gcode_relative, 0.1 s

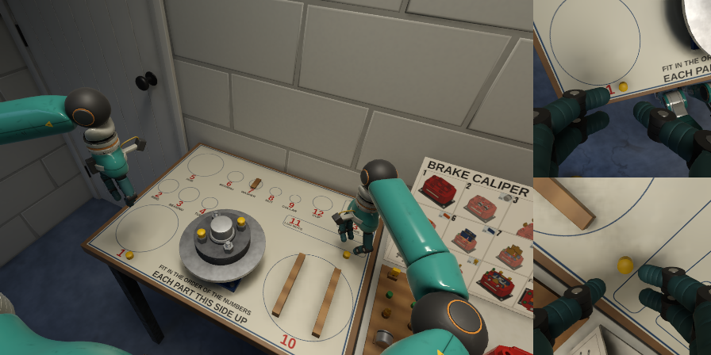R 637 -232 68, -2 -1 -100, 71 70 -2, 27, tips 0 -23 145, 12 22 146, -12 22 146. L 416 290 195, 0 -1 -100, -32 -95 0, 19, tips 0 18 144, 12 -18 146, -12 -18 146. Base. Camera 113 -192 710, 68 28 -67, 42 -91 5

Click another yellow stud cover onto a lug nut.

T1 G91 G1 X0.7 Y-0.1 Z-0.3 A0.0 B0.0 C0.0 S27.7
T2 G91 G1 X-7.7 Y20.4 Z3.6 A-0.3 B-0.1 C3.1 S27.9
